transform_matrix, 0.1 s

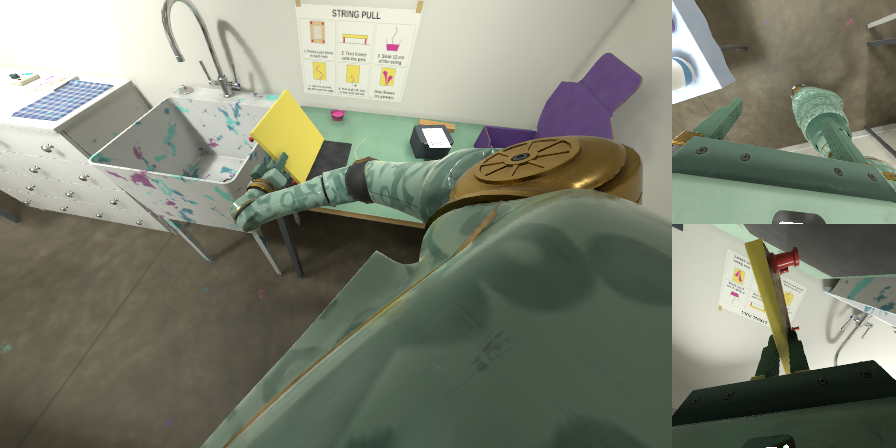R 578 -350 134, 47 -88 -1, 70 38 -60, 13. L 326 378 226, 0 0 -100, 0 -100 0, 110. Base. Head -49 55. Camera 107 -54 563, 38 -43 -82, -75 -66 0
right matrix: -0.530 0.704 0.473 0.578 -0.275 0.384 -0.881 -0.350 -0.802 -0.597 -0.010 0.134; gripper: 0.013
left matrix: 1.000 0.000 0.003 0.326 0.000 -1.000 0.002 0.378 0.003 -0.002 -1.000 0.226; gripper: 0.110
base: 0.000 0.000 0.000
head: -0.852 0.961

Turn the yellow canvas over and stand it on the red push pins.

right matrix: -0.752 0.459 0.473 0.578 -0.399 0.254 -0.881 -0.350 -0.524 -0.852 -0.008 0.135; gripper: 0.000
head: -0.850 0.961
